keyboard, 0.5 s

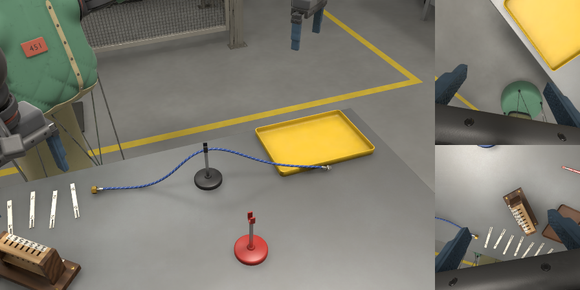R -311 425 414, 0 100 0, -60 0 -80, 110. L 216 472 982, 0 100 0, -60 0 -80, 110. Camera 714, -3 65 76, 100 5 0

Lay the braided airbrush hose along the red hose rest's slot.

L> a22 f4 s26 q4 x17
